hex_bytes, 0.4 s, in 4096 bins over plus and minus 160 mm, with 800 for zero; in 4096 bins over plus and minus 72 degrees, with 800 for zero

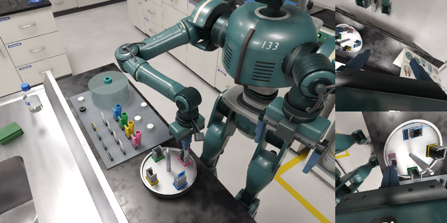R 45 691 581, -1 100 1, -83 0 -56, 0. L 248 472 374, 0 100 0, 68 0 -73, 110. Base. Camera 797, -2 67 74, 100 3 0

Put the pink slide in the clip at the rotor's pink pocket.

80280384A800800800FFB800800800800800800000800800800
